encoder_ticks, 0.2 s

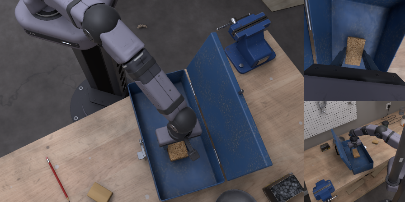R joints -63 69 53 0 58 29, 319 502 38, 0 0 -100, 55 -83 0, 61. Torso joints 936. Camera 555 494 1037, -34 -11 -94, -30 95 0
1335,2835,2653,2049,2703,2380,61,936

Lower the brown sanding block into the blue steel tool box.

1335,2854,2647,2049,2688,2380,55,936
